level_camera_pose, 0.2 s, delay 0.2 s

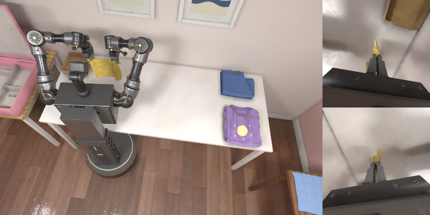R -295 1243 1088, 1 100 6, -11 6 -99, 6. L -508 1243 1111, 0 100 6, 10 -6 99, 4. Base. Camera 2344, 3 88 48, 100 -4 0
R426811522501600506489506401006 L373811528500600506510494599004 B500500500

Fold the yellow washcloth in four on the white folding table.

R425817512501600502489502401007 L372817518500600502511498599000
